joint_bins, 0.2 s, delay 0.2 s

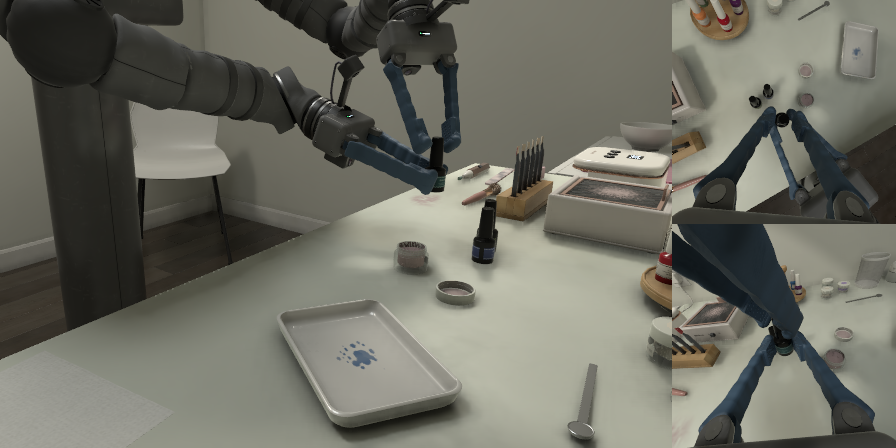R joints 56 9 -97 90 15 -99 130, 621 50 99, 94 0 -34, 0 -100 -1, 26. L joints 53 27 -56 96 78 -92 -139, 625 51 148, 38 -33 -86, -65 -76 0, 26. Camera 857 -649 264, -45 84 -31, 88 48 2

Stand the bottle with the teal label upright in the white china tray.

128 128 128 128 128 128 128 0 127 129 128 129 127 131 126 1
